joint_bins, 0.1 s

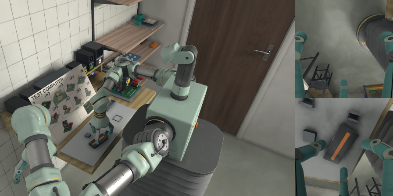R joints 82 14 -100 113 -132 100 83, 381 0 59, -1 -1 -100, -97 24 1, 76, tips 0 -46 146, 40 23 147, -40 23 147. L joints 139 80 -114 119 -123 138 -85, 329 429 307, 0 0 -100, 30 -95 0, 142, tips 0 82 147, 71 -41 147, -71 -41 147. Torso joints 368. Base. Camera -89 765 1011, 24 -76 -60, -92 -38 12

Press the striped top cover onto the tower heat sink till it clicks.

128 128 128 128 128 128 128 137 128 128 128 128 128 128 128 128 128 128 128 128 128 128 128 128 255 128 128 128 128 128 128 128 128 128 128 128 128 128
